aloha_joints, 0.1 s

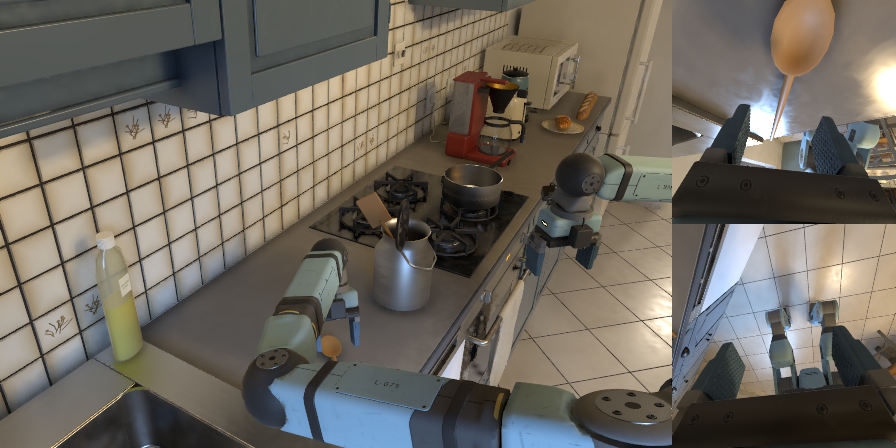R joints 95 10 -84 96 -84 97 -93, 508 54 1171, 0 0 -100, 0 -100 0, 94. L joints 70 51 -76 77 88 -106 -154, 617 448 969, -39 0 -92, 0 -100 0, 67. Torso joints 341. Camera -245 655 1717, 86 -20 -47, -23 -97 1
[1.217, 0.885, -1.323, 1.337, 1.539, -1.857, -2.687, 0.71, 1.661, 0.182, -1.461, 1.682, -1.468, 1.686, -1.630, 1.00, 0.341]

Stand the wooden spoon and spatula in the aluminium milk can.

[1.197, 0.879, -1.326, 1.324, 1.527, -1.834, -2.696, 0.58, 1.661, 0.181, -1.461, 1.681, -1.468, 1.686, -1.630, 1.00, 0.341]
